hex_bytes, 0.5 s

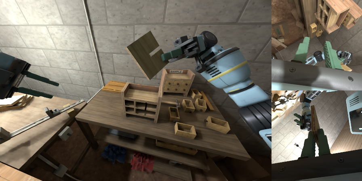R 89 78 298, -85 12 -51, 38 -52 -76, 8. L -279 167 247, 74 62 26, 31 -66 69, 32. Base. Head -1 35. Camera 1327, 0 57 82, 100 0 0

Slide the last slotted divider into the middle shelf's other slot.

80C8078677BB7CF7DCFFF5FF96C8F66618C1C12B58800800800800800
